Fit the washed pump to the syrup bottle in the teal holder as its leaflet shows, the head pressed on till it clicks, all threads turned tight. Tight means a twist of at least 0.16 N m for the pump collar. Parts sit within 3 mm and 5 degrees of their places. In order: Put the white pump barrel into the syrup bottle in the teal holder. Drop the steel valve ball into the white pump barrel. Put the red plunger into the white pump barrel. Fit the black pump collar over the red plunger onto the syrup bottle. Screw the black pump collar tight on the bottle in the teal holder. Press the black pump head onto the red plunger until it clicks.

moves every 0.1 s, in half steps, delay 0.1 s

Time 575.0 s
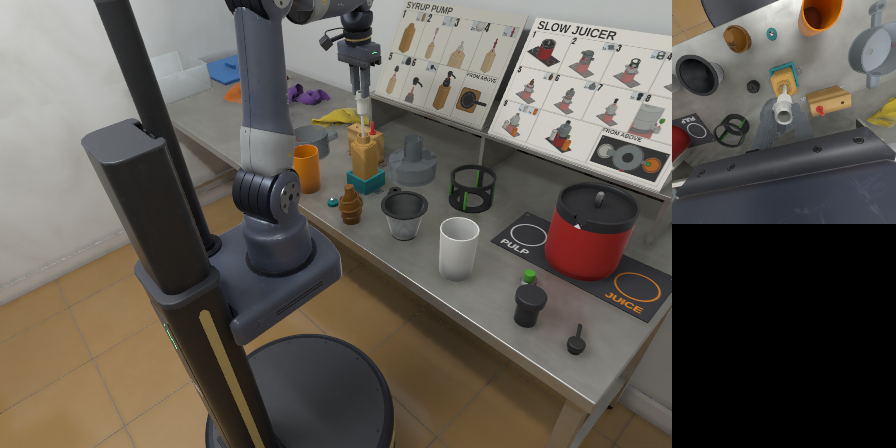C538 R507615524500600499435501576024e466534454

R501560498
R501552496
R501548496
R499546497
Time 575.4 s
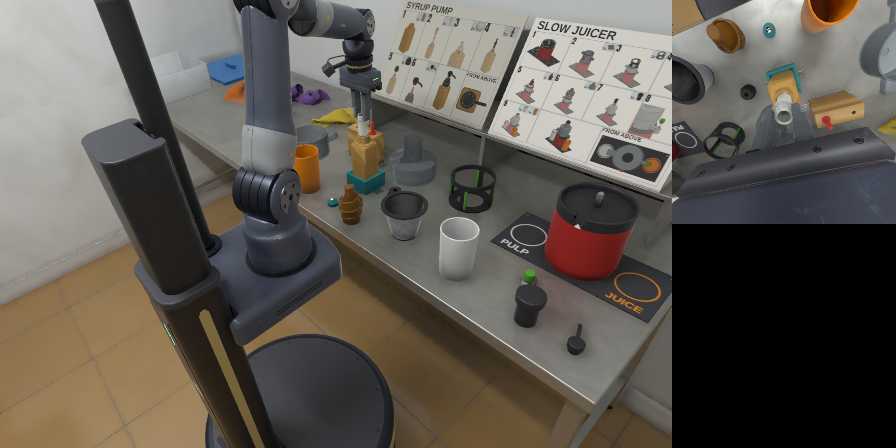C538 R507630524500600499435501576024e468536458

R498538499
R501530498
R501516498
hold
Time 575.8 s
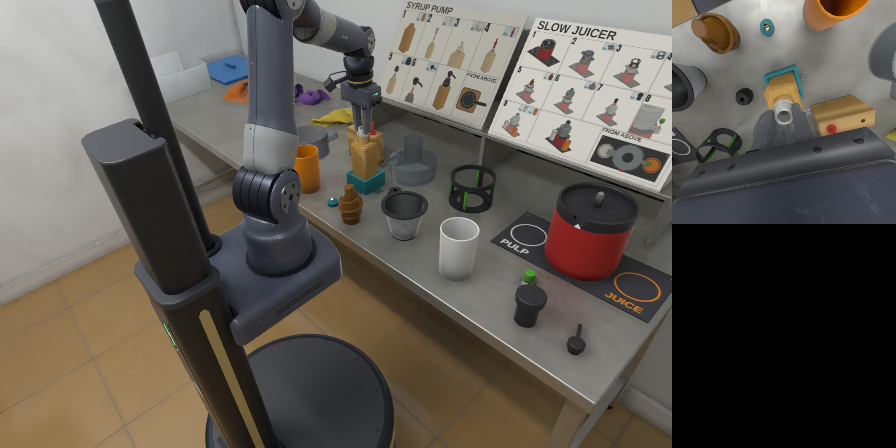C538 R507638524500600499435501576024e470537462

hold
R501498498502500501510
hold
R499500497500500500500
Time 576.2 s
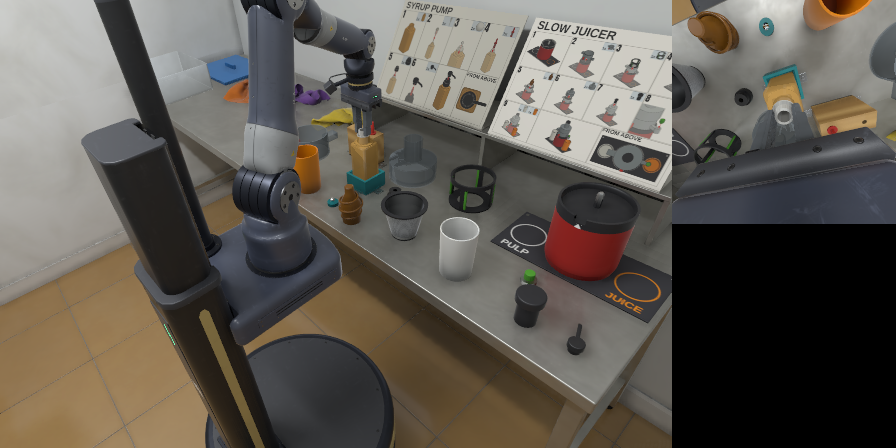C538 R507639524500600500435500576028e470537462

hold
R501496498
R501476498
R496458494500492500500
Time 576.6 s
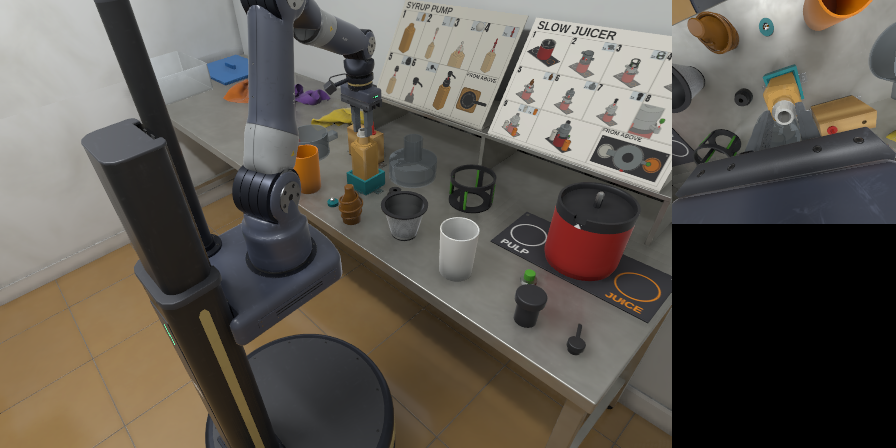C538 R507639524500600500435500576034e470537462

R474454477500466500500
R454460459500438500500
R443476448500422500500
R440492445499416502500
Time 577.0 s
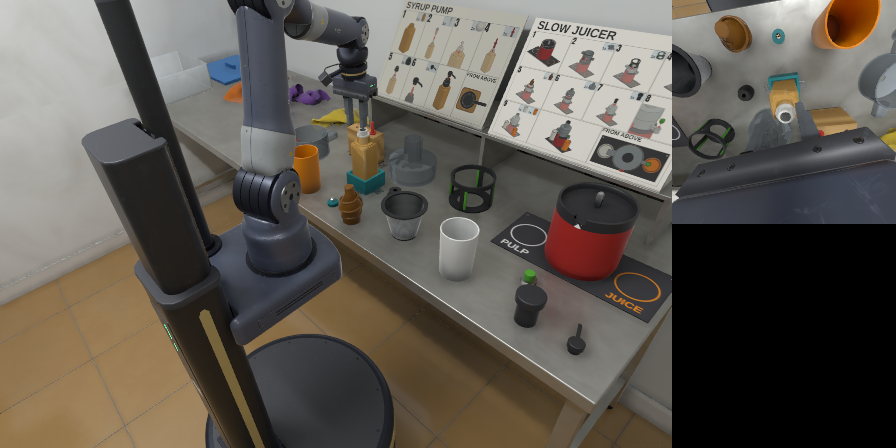C538 R501630519500600500419500558034e464534453

R439506447499416502500
R444520451499422502500
R454546459499444502500
R467572468500470500500
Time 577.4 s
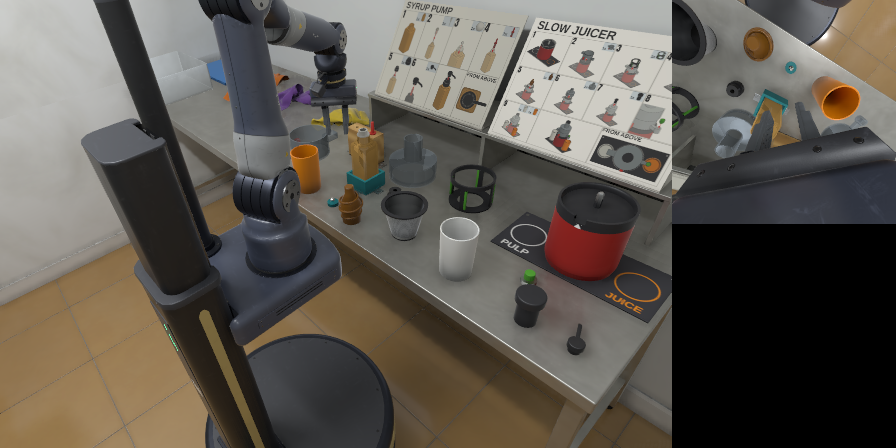C538 R488631508500600500400500501034e457532442

R480586480500488500500
R486588486
R490586492
R494584493
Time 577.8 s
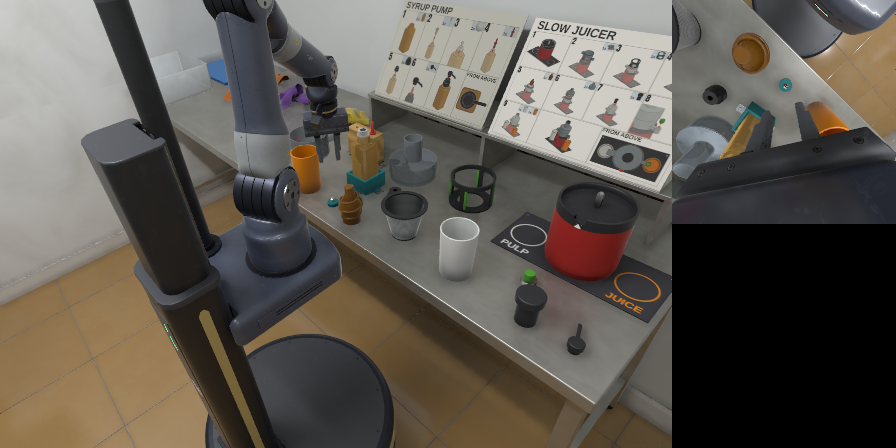C538 R483649504500600500401500486034e459533447

R498578495
R499570497
R501552498
R501534498
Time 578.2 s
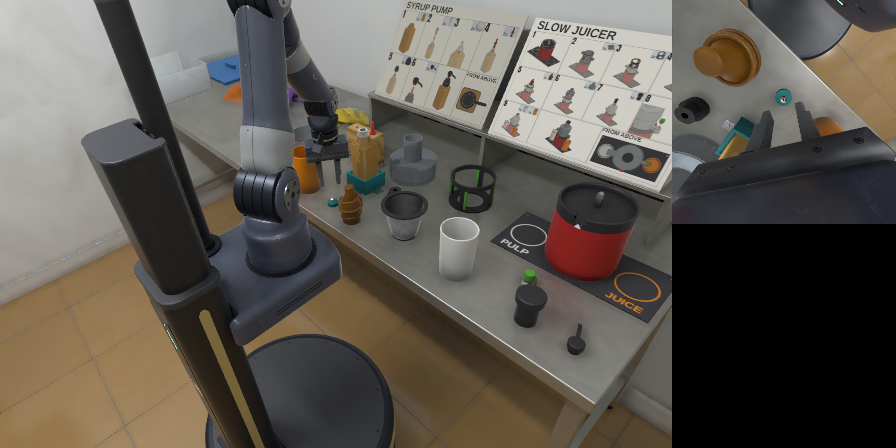C538 R482666503500600500401500487034e465536461

R499516497
hold
R501500498
hold
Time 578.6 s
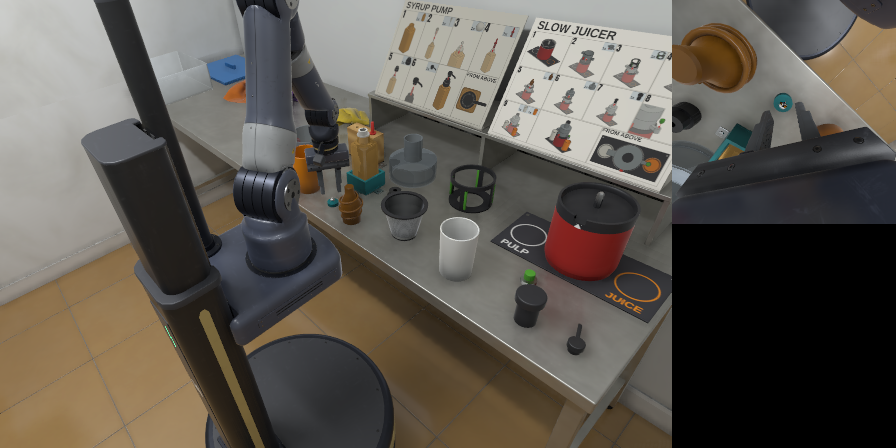C538 R482671503500600500401500487034e467538466

R500502500500500500497
R502518501
R503534499
R503536499
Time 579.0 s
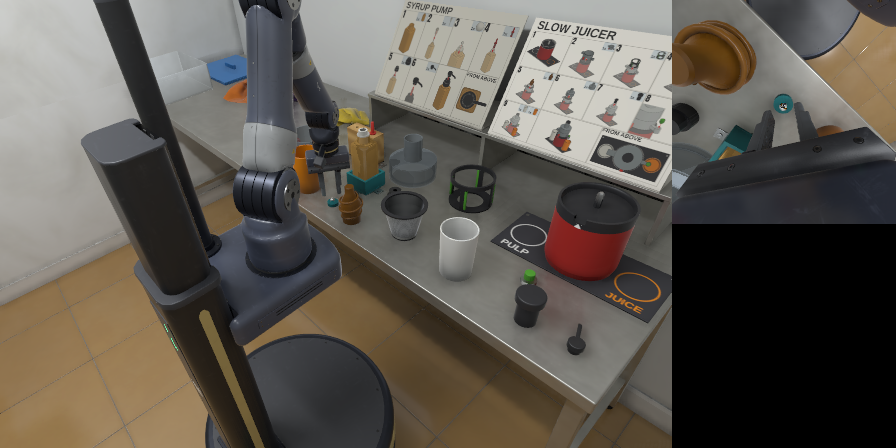C538 R482674503500600500401500487031e468539468

R501528498
R501514498
R501504498
hold
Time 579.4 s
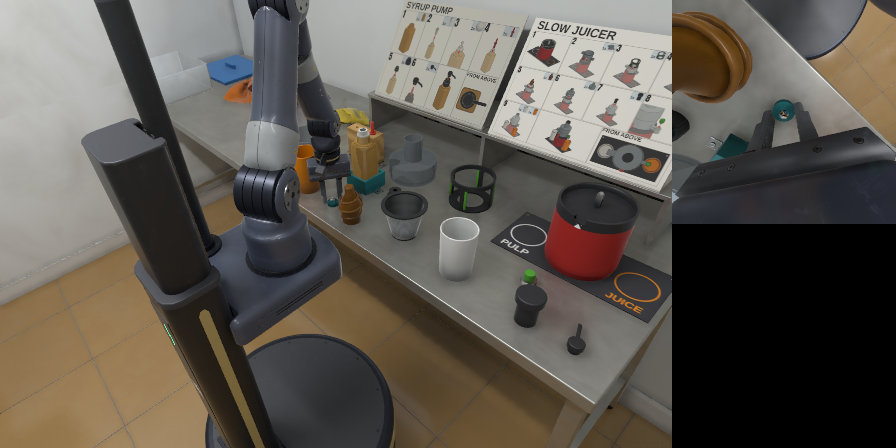C538 R482679503500600500401500487031e470542474

hold
R501498498502500501479
hold
hold
R500500500
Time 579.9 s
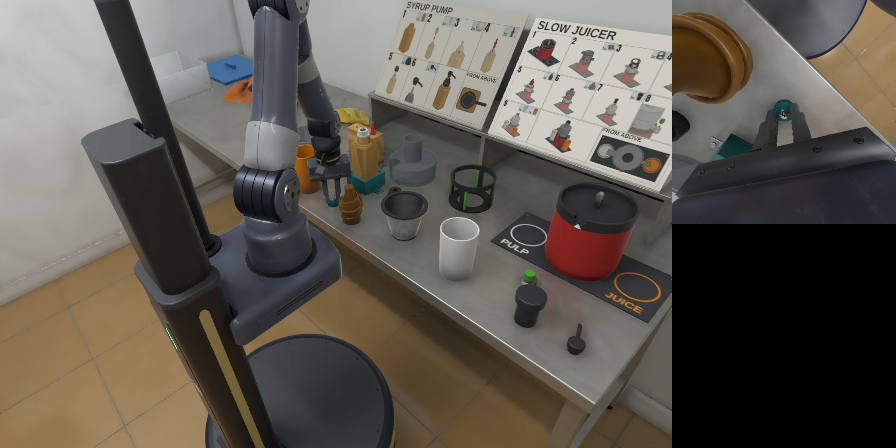C538 R482679503500600500401500487016e471542474

hold
hold
R500490500
R500470500
R501444498
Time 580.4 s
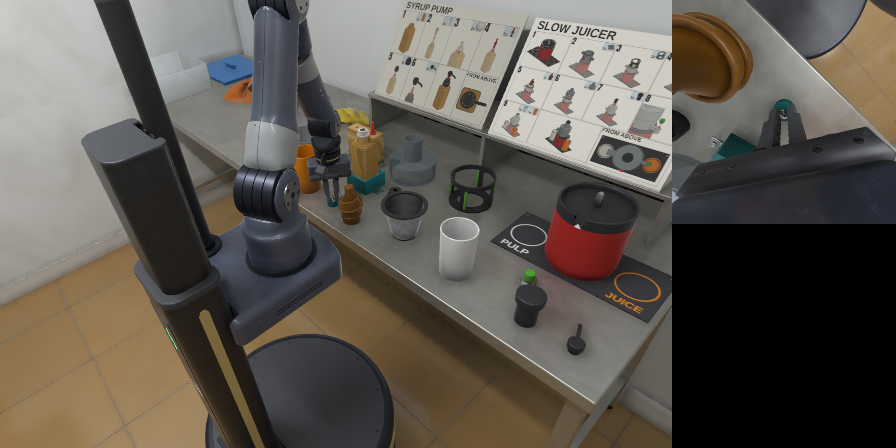C538 R482678503500600500401500487013e470541473

R501420498
R502404501
R505400504
R509400505
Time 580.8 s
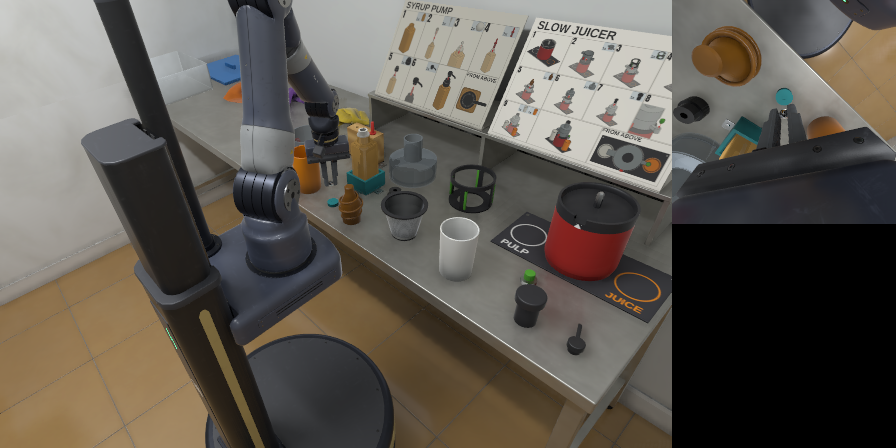C538 R483662503500600501401500487013e464535457

R511402506
R515402512498516499500
R523406519498544499500
R539422532500564500500
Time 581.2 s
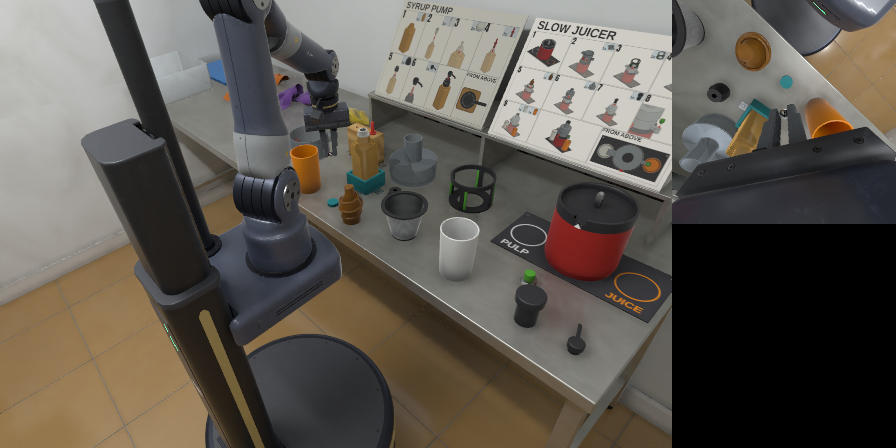C538 R485640505500600500400500491013e457532442

R557448547500572500500
R568478558499574502500
R571498561500572500500
R563514554501564498500
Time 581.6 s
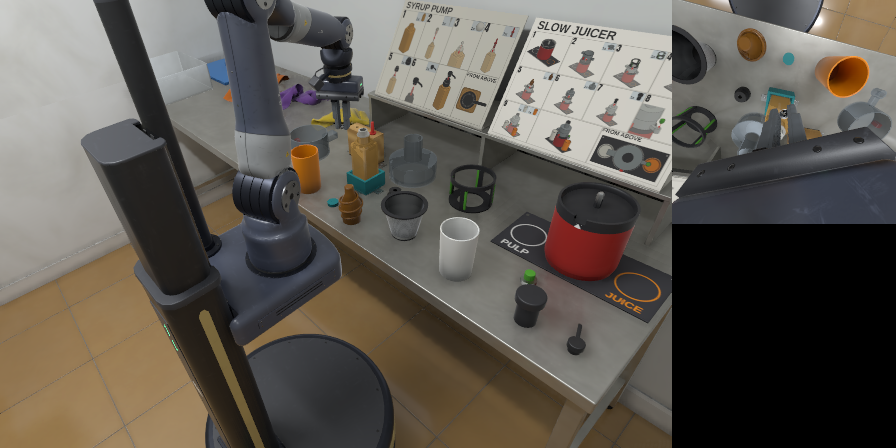C538 R495628514500600500409500541013e461533447

R548528542501554498500
R531534527500540500500
R515532510500520500500
R504522500501508498500
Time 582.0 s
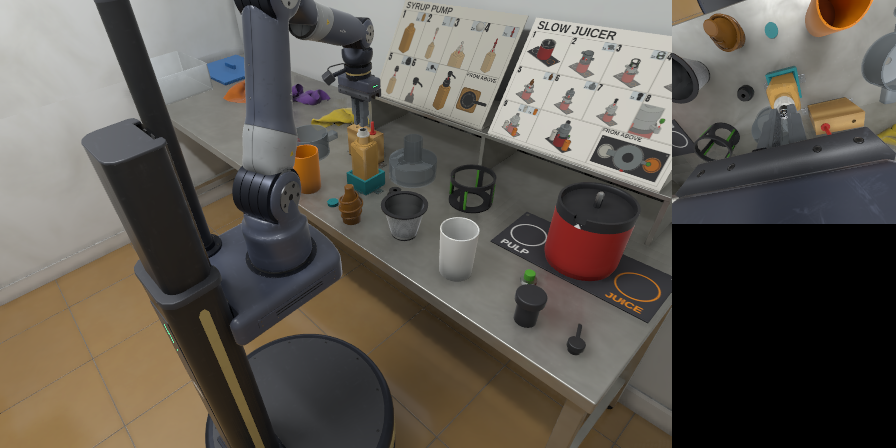C538 R506633524500600500433500574013e469536459

R499508497
hold
hold
hold
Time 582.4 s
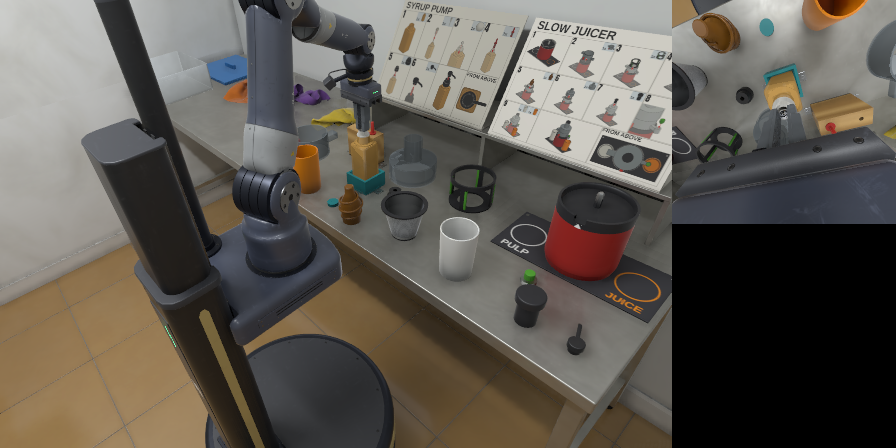C538 R507636524501600500436500576013e469537461

hold
R501500498500500500515
hold
hold
hold
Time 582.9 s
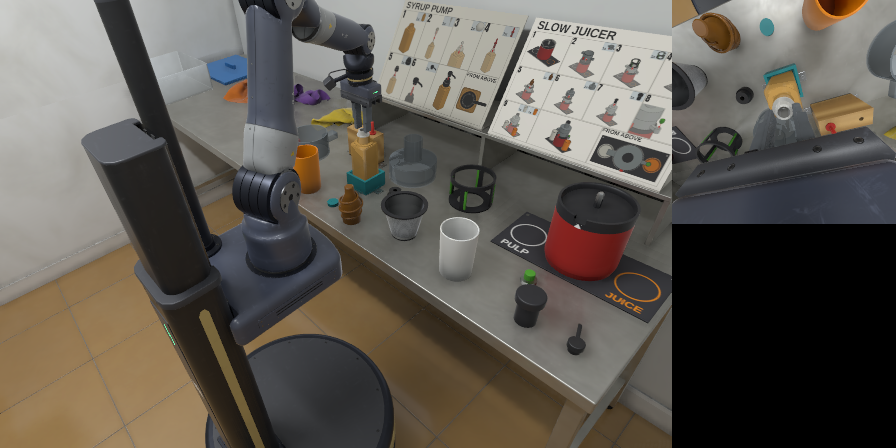C538 R507636524501600500436500576028e469537461

R501488503
R503470510
R509464533
R517470568
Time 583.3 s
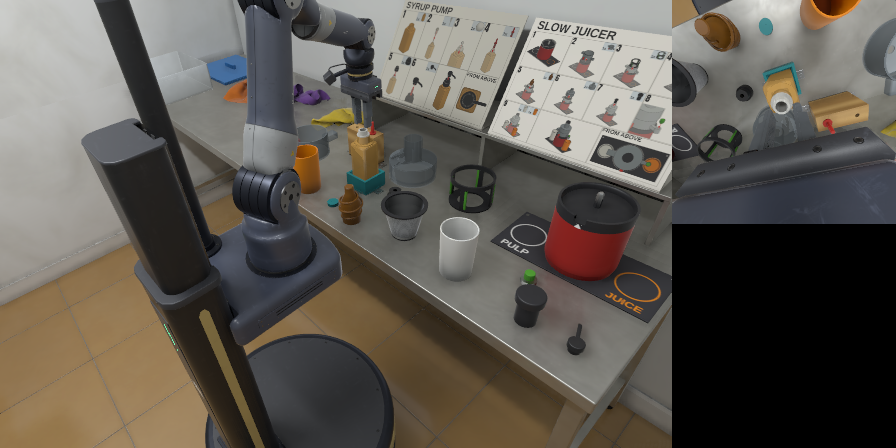C538 R507632526501600500436500576028e469536460

R523484592
R524496599
R523514592
R522536583
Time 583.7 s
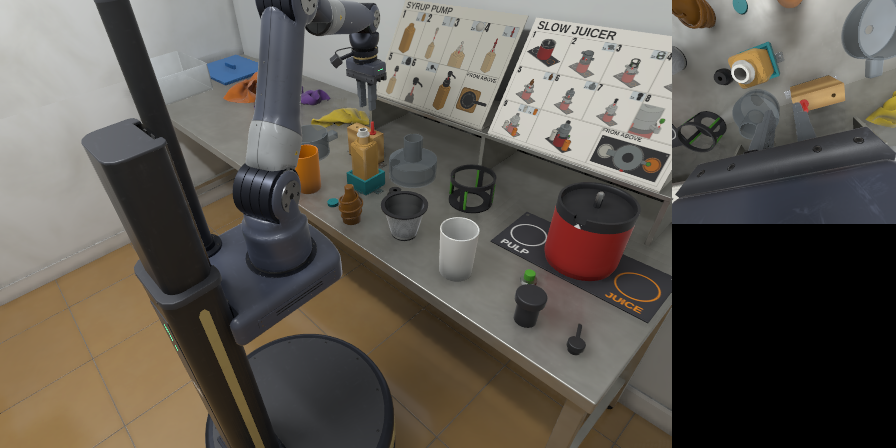C538 R512630546500600500435501576028e474542473

R516556560502500501500
R509572533
R504578512
R499576502
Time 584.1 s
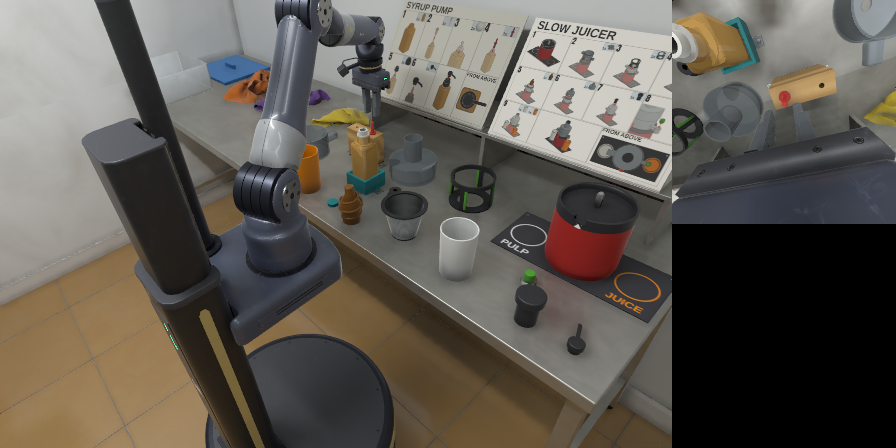C538 R515643557500600500435500576028e480552487

R499560497
R500542496
R500524496
R501508498
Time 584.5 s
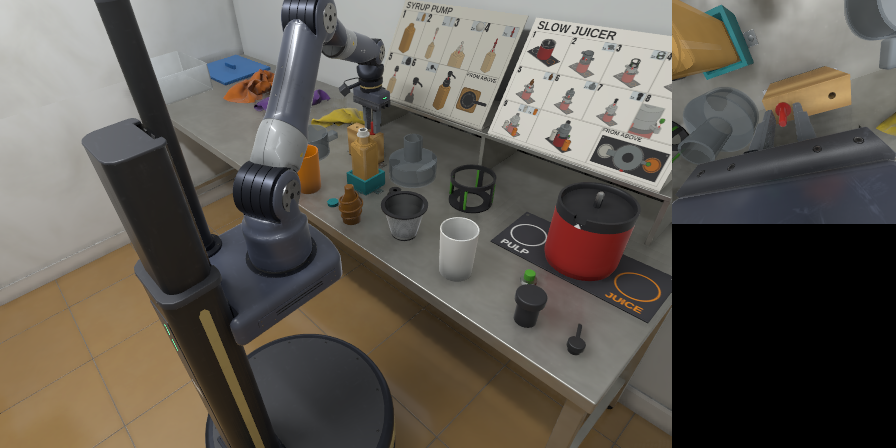C538 R515655558500600500435500576028e482556491

hold
hold
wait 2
R499498497500500500480
hold
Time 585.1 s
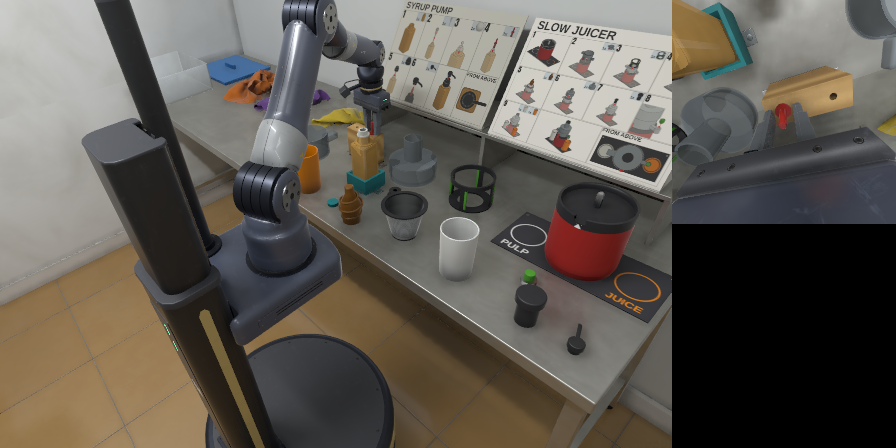C538 R515656558500600500435500576028e482556491

hold
hold
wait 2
R501496496500500500497
R501476496
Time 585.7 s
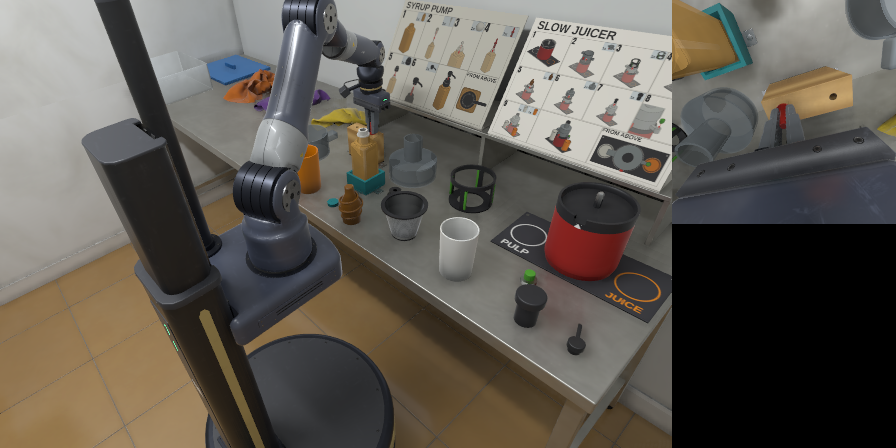C538 R515656558500600500435500576009e482556491

R501452498
R499424497
R500406496
R498398489
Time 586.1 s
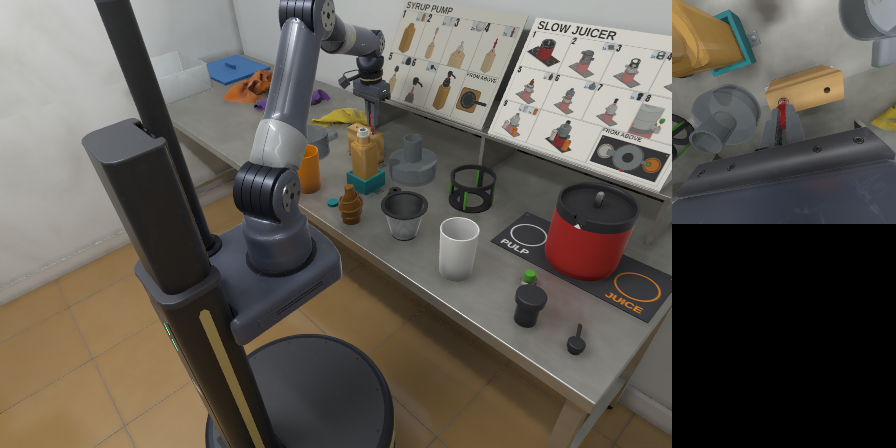C538 R515646557500600500435500576009e481553488

R494400476
R488414453
R483436427
R479464409
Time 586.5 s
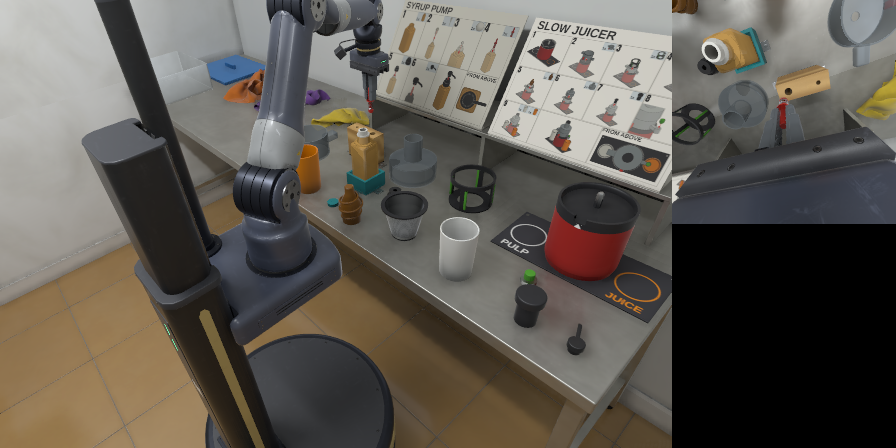C538 R514626552500600500435500576009e477546479

R477490402
R479502409
R480502422
R486502446
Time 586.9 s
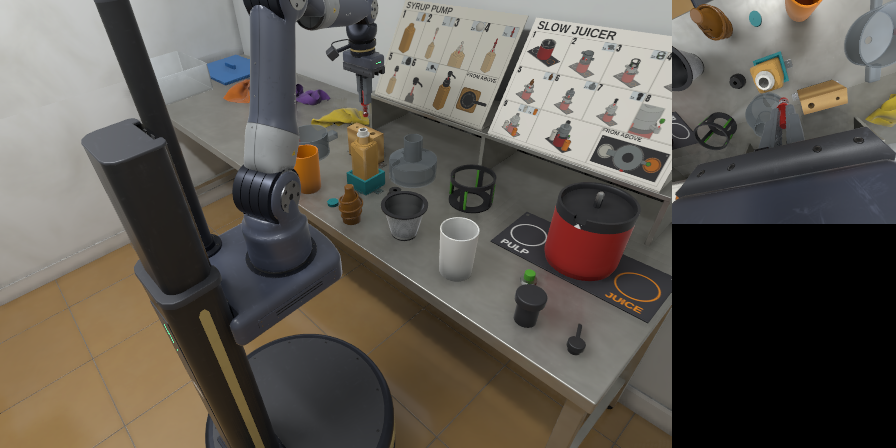C538 R509622533500600500435500576009e470537463

R492502465
R496502481
hold
R501498498
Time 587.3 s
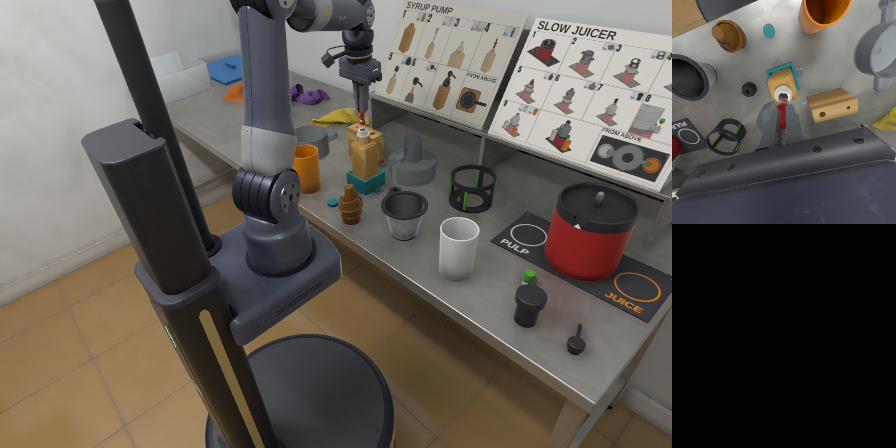C538 R507623524500600500435500576009e467535456

hold
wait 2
R501512498
R501526498
R501532498
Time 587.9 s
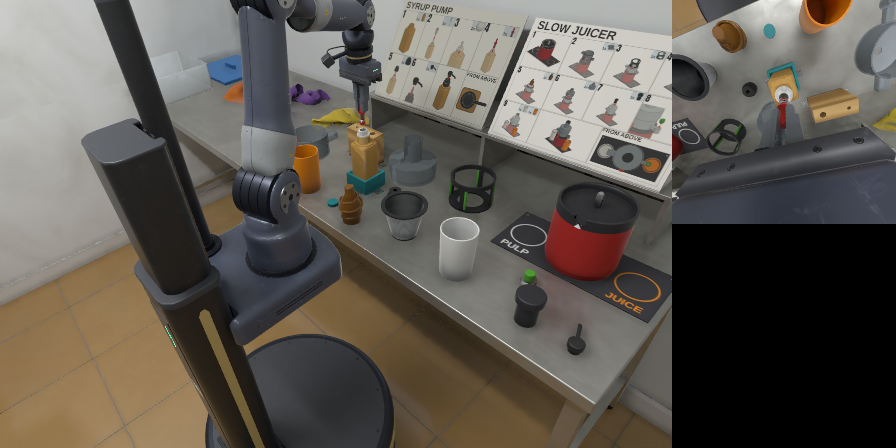C538 R507623524500600500435500576009e467535456

R499532497
R499534497
R499538497
R499540497
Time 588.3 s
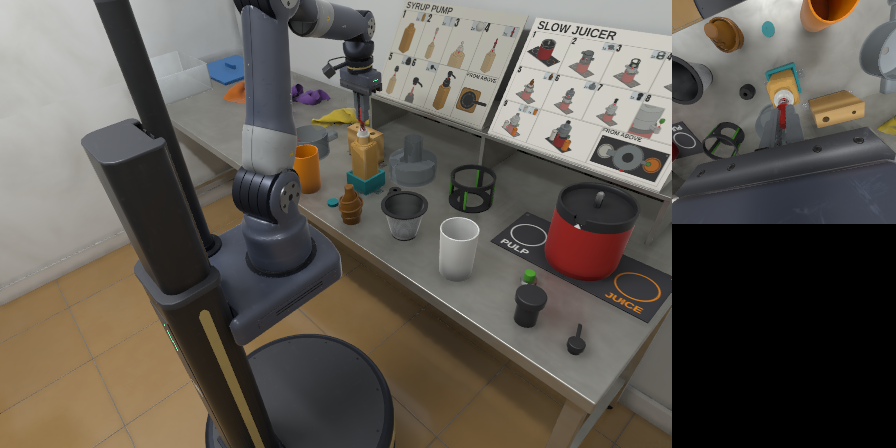C538 R507629524500600500435500576009e468536458

R501538498
R501534498
R499530497
R499522497
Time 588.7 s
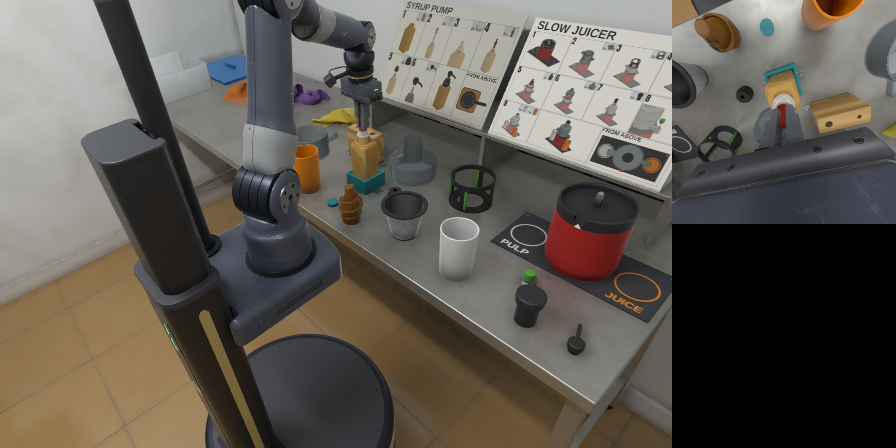C538 R507635524500600500435500576009e469537461

R499518497
R499512497
R500508496
R500504496
R501500496
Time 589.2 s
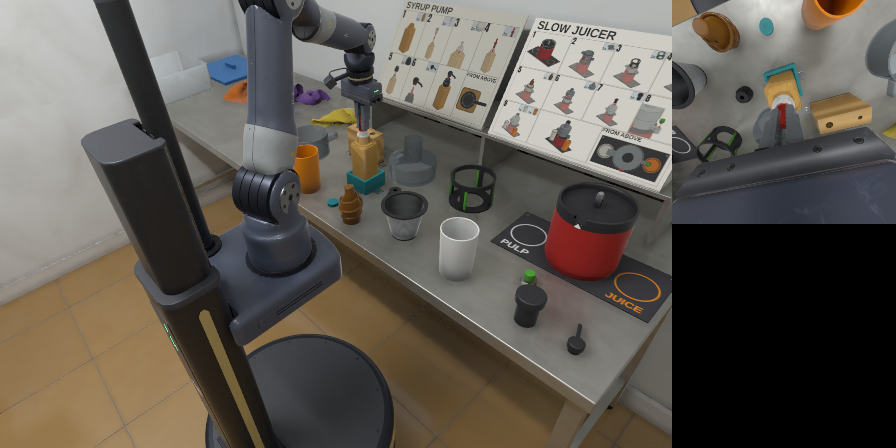C538 R507636524500600500435500576009e469537461

hold
hold
hold
R499498497500500500540
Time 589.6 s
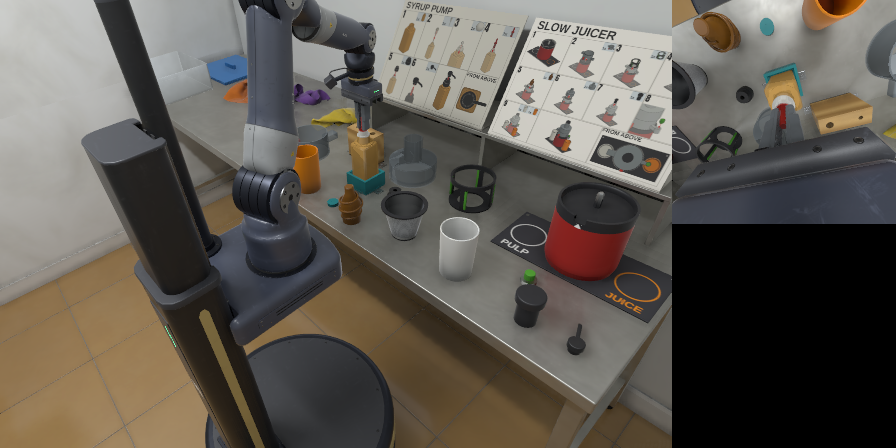C538 R507636524500600500435500576009e469537461

R499496497500500500540
R501496498500500500540
R500492500500500500539
R500474500
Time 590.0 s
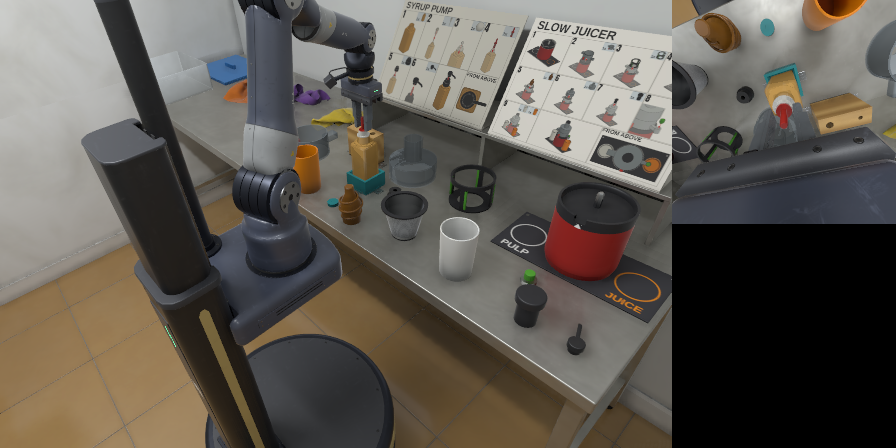C538 R507635524500600500435500576032e469536460

R501450496500496500500
R514434480500480500500
R529430462500458500500
R548452441502436501500
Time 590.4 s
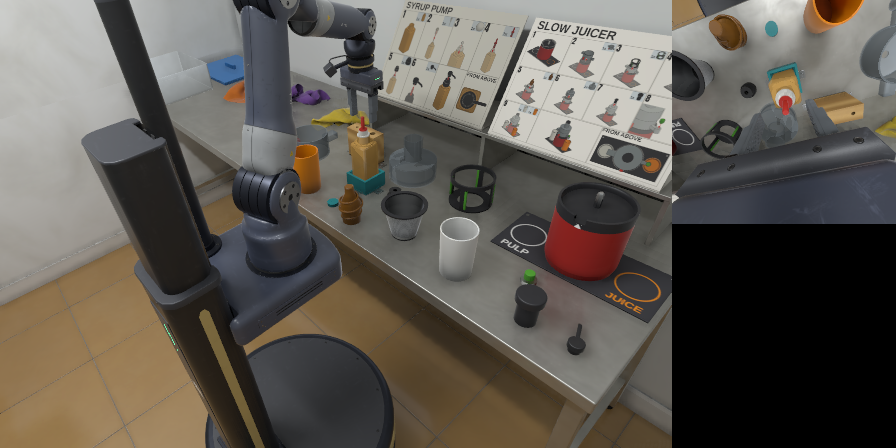C538 R508626523500600500431500572062e467535456

R560484427501420503500
R559518424499418502500
R550544436498428499500
R534570455499456497500
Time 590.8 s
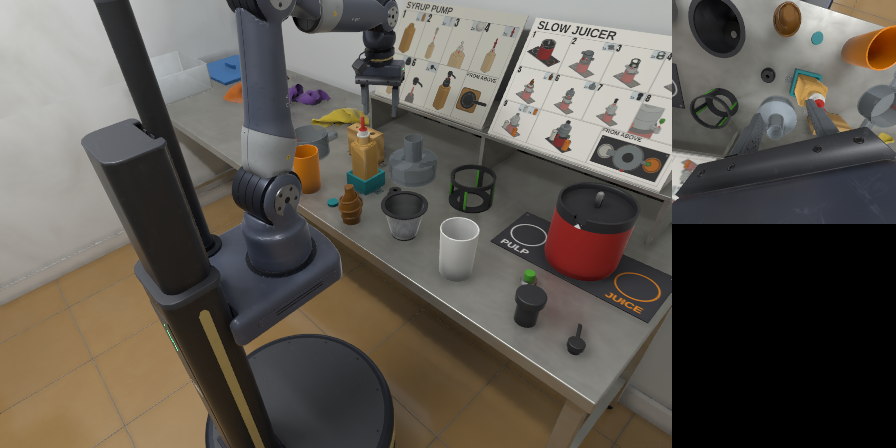C538 R520621509499600501403499526062e467534450

R520588476500484500500
R509596486
R505596491
R502592494
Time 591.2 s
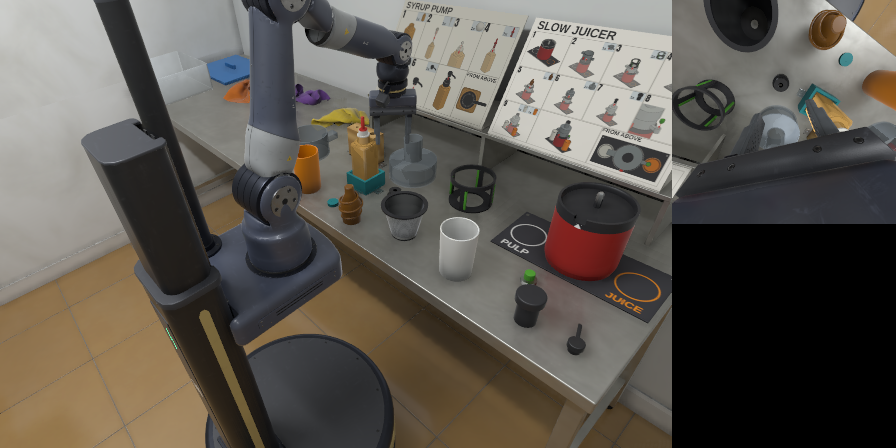C538 R525639502499600500400499507062e474536453

R502590494
R501586496
R501576496
R499556497
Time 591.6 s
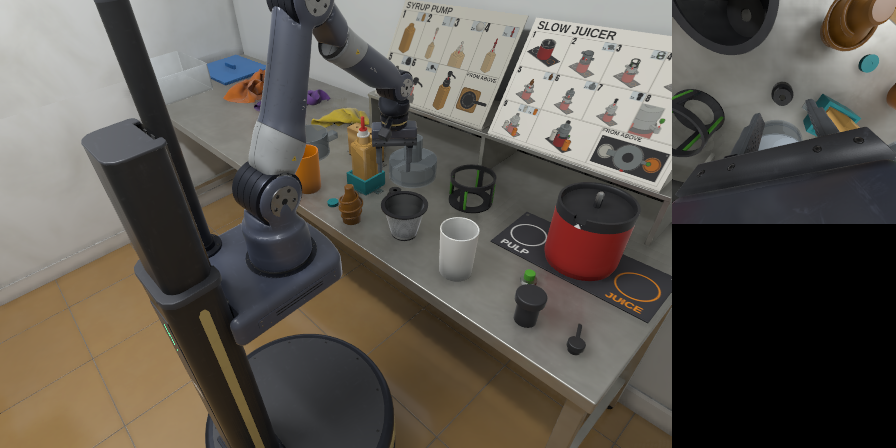C538 R526659501499600500400499507062e483540462

R499538497
R498520499
hold
hold
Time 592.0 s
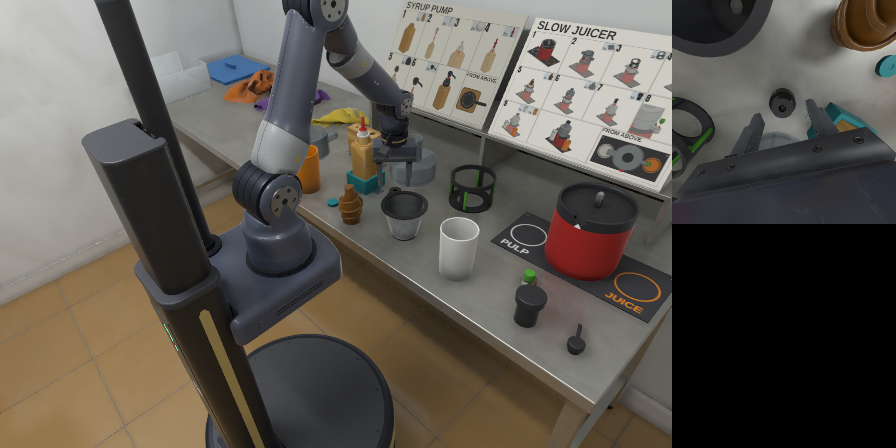C538 R526668501499600500400499507062e488544466

hold
R503514499
R506532500
R504544500
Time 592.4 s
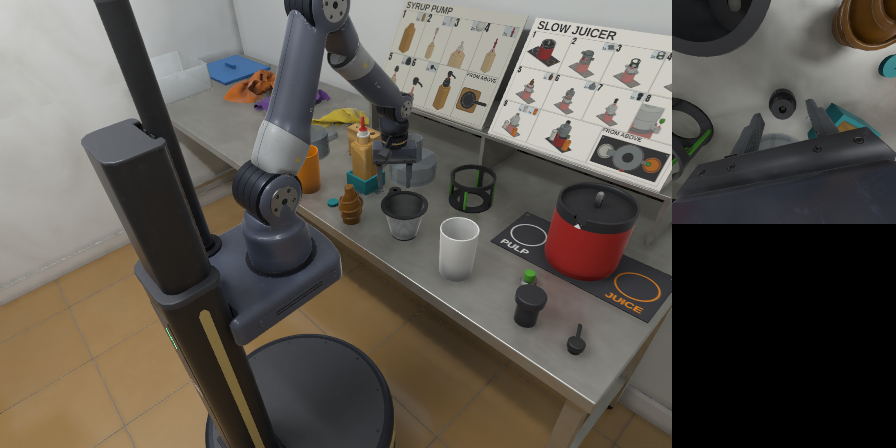C538 R526671501500600500400500507062e488544467

R502546501
R500538500
R499526497
R499512497
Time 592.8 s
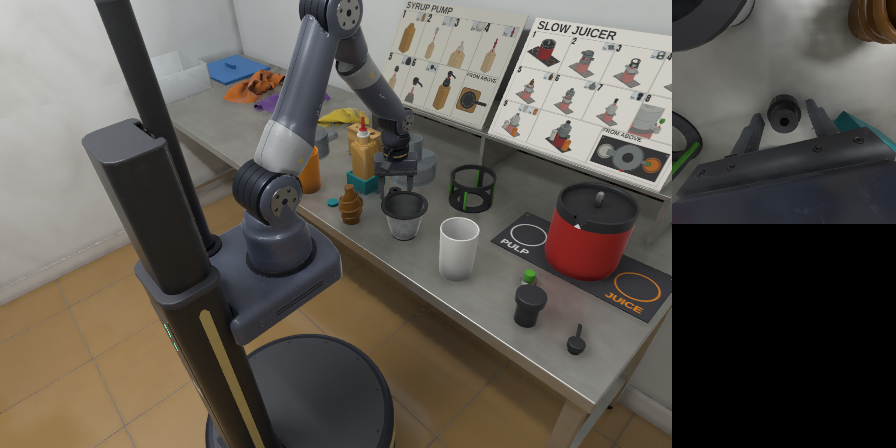C538 R527680502499600500400499507062e494549471

hold
hold
hold
R501498498501500498477
hold
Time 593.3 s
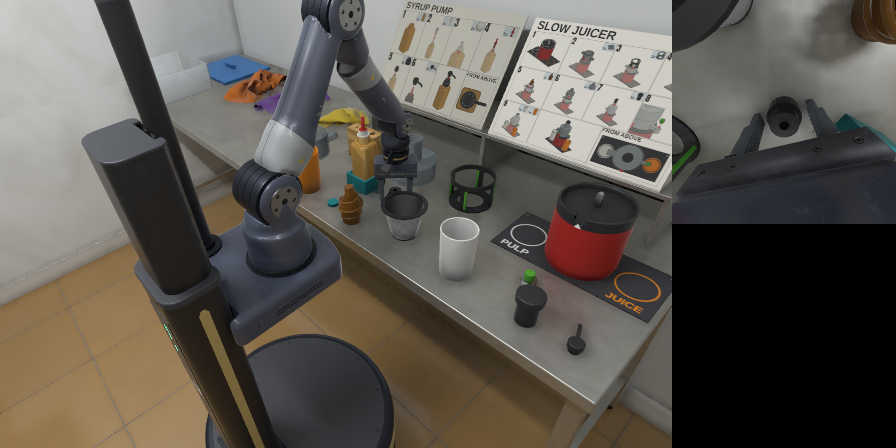C538 R527681502500600500400500507062e495550472

R498500499500500500500
R498500499
hold
hold
R499486497500500500493
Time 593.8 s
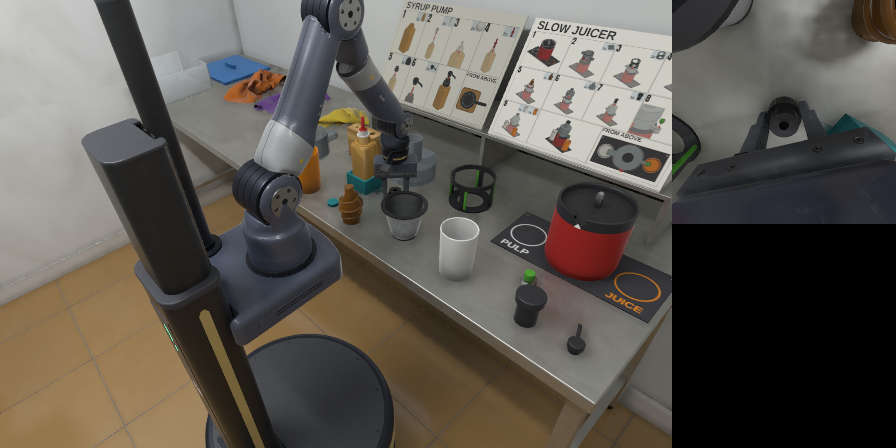C538 R527681502500600500400500507044e495550472

R501464498500500500504
R500436500
R500410500
R498392499
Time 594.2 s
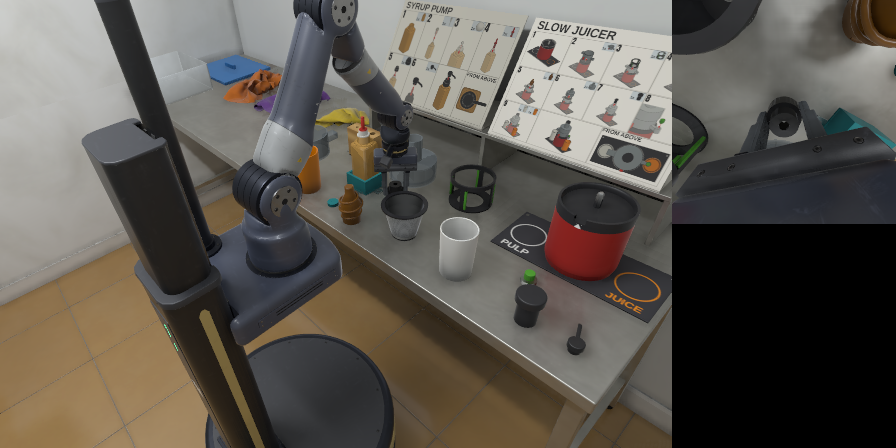C538 R527673502500600500400500507044e490546468

R497388501
R496388505500496500500
R496390505500488500500
R495404507499466502500
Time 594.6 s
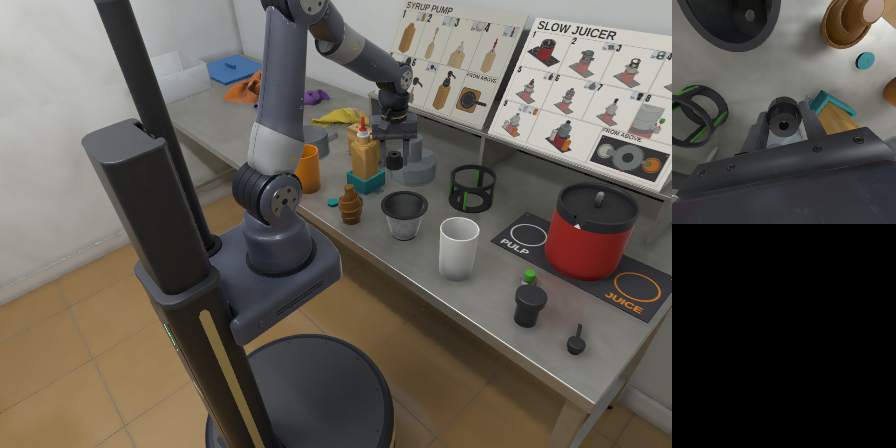C538 R526649502501600500400500506044e478538457

R495426507499438502500
R495444507500418500500
R493450506500412500500
R490452509500412500500
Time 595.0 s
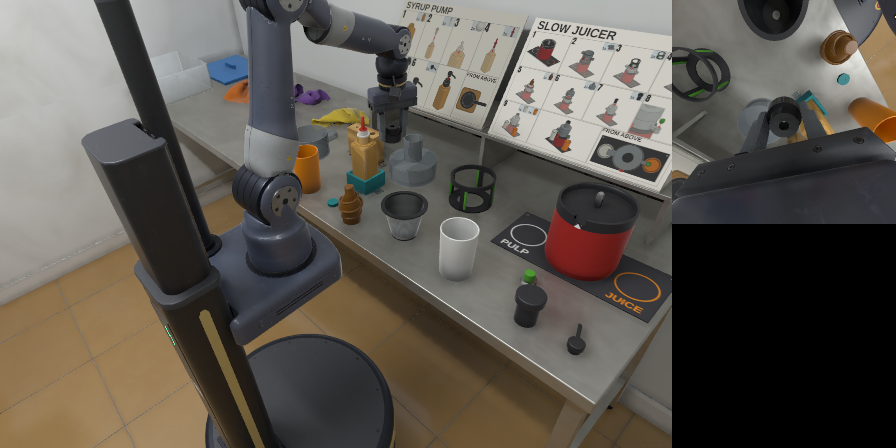C538 R525632504500600500406500465044e471535451

R489452513500410500500
R485460518501410503500
R477472526501410503500
R473484532500410500500
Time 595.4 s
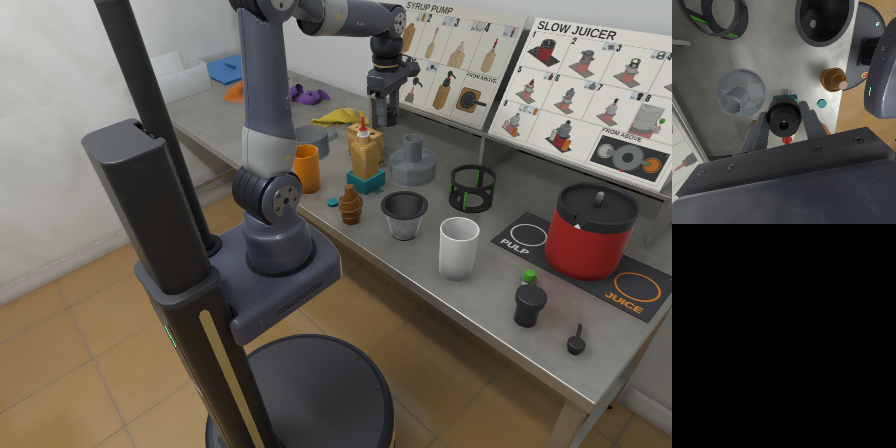C538 R522622506500600500448500414044e468534449

R468494535500412500500
R467502537502412501500
R468504539502410501500
R469502535500418500500
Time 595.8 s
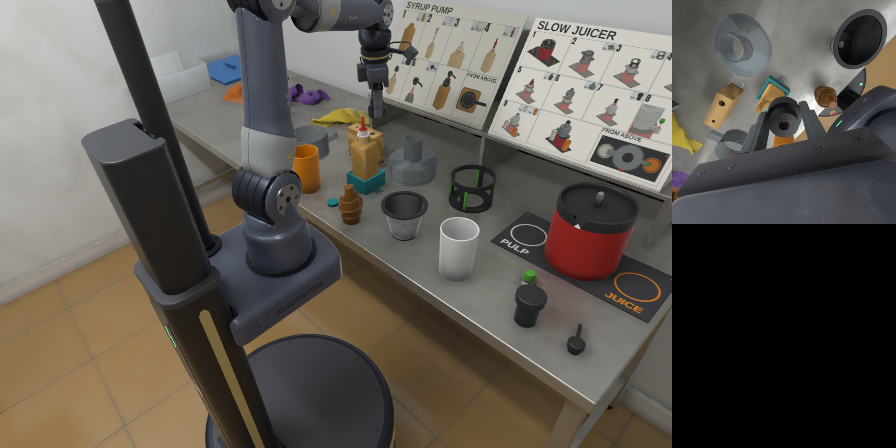C538 R515620514500600500513500401044e467534451

R471502532499426502500
R475502527501444503500
R481502521502468501500
R486500514502484501500
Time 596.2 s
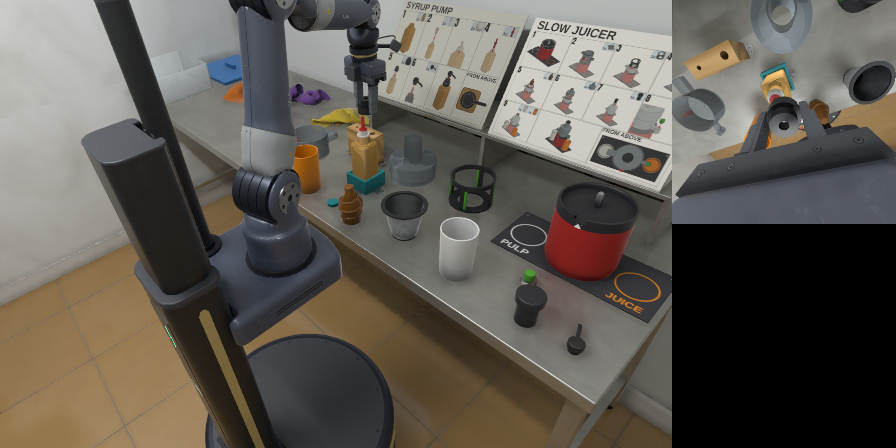C538 R509621521500600499562500422044e467535455

R490500509500492500500
hold
hold
hold
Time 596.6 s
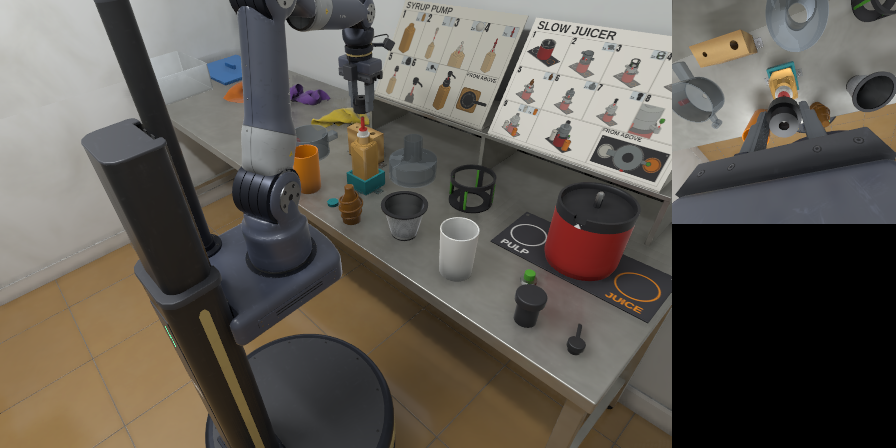C538 R507621524500600500568500427044e466535456

hold
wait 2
R500520500
R500544500
R501556498
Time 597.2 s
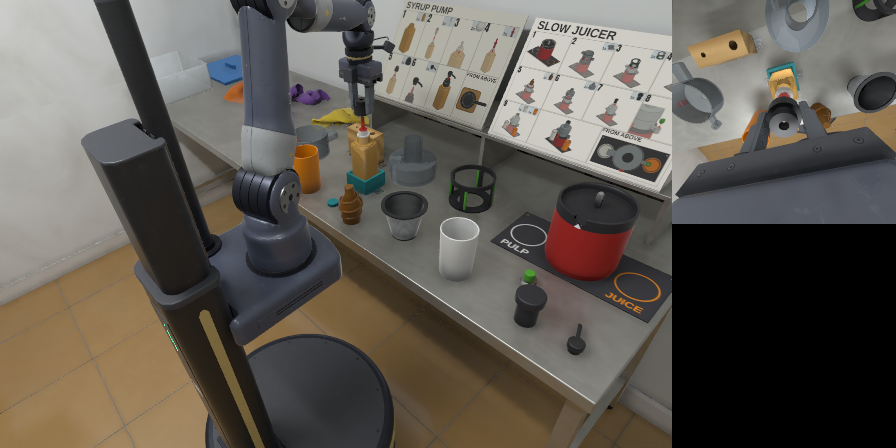C538 R507624524500600500568500427044e467535456

R501556498
R501548498502504501500
R499538497500512500500
R499526497501524498500
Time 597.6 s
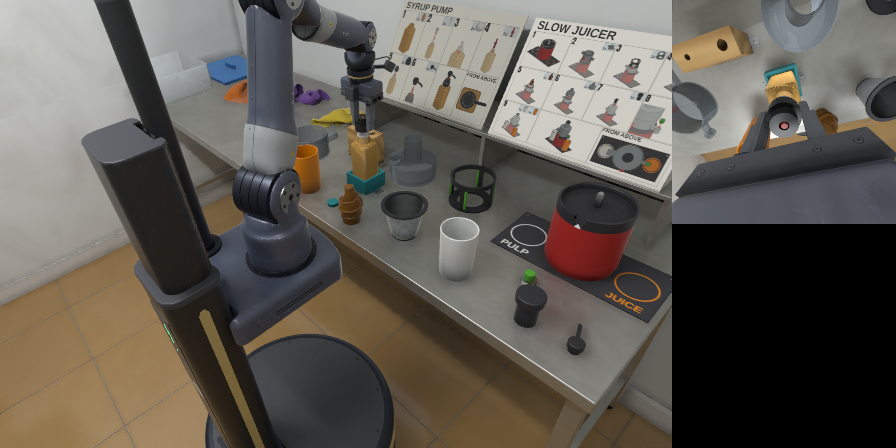C538 R507636524499600500566500425044e469537460

R501518498501538498500
R501514498500556500500
R501512498500570500500
R501510498500578500500
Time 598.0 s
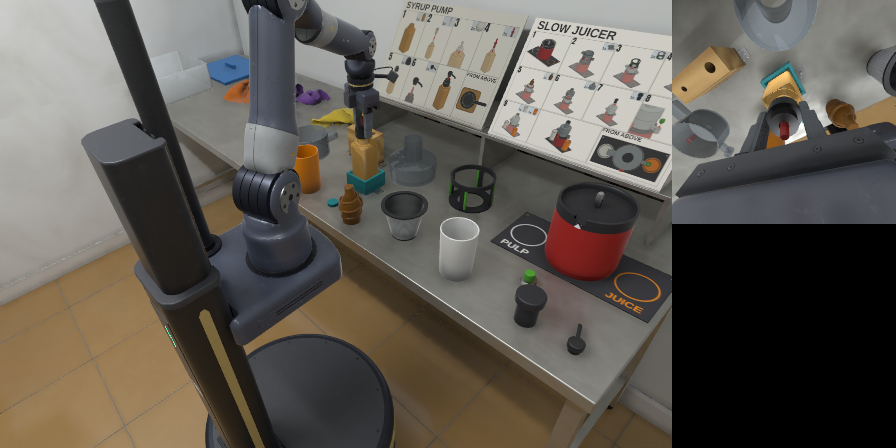C538 R507640524500600500537500407044e470537462

R499506497500576500500
R499502497500562500500
R499502497500546500500
R501502498500524500500
